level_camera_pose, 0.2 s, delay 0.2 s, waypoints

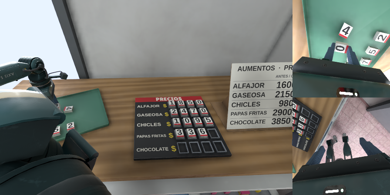R 335 234 113, 0 100 0, 76 0 -64, 110. L -424 455 481, 0 100 1, 39 1 -92, 37. Base. Head 40 40. Camera 507, 0 64 77, 100 0 0
R584558278500600500576500436110 L394614370500600501539501408037 B500500500 E500500

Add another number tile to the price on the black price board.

L416611366500600501540501408000
